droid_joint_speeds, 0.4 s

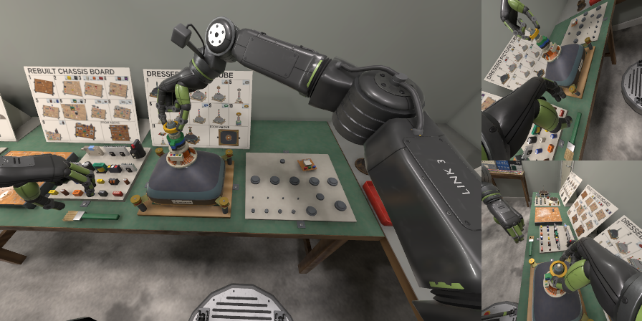R joints 101 -2 -87 56 128 -63 1, 470 189 260, -45 22 -87, 46 89 -2, 22, tips 16 20 124, 15 70 125, 6 44 67, -10 41 60, -21 41 54. L joints 94 109 -82 123 114 -68 -33, 305 389 169, 1 1 -100, -70 71 0, 41, tips 15 -19 124, 24 -75 125, 7 -75 125, -10 -40 66, -22 -40 59. Torso joints 305. Base. Head 2 47. Camera 101 5 525, 68 2 -73, 3 -100 0

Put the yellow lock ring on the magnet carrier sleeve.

[-0.04, 0.01, 0.00, 0.02, -0.03, 0.03, 0.00, 0.92, 0.000, 0.000, 0.000, 0.000, 0.000, 0.000, 0.000, 0.000, 0.000, 0.000, 0.000, 0.000, 0.000, 0.000, 0.000, 0.00, 0.00, 0.00, 0.00, 0.00, 0.00, 0.00, 0.57, 0.000, 0.000, 0.000, 0.000, 0.000, 0.000, 0.000, 0.000, 0.000, 0.000, 0.000, 0.000, 0.000, 0.000, 0.000, 0.001, 0.000, 0.000, 0.000, 0.00, 0.00]
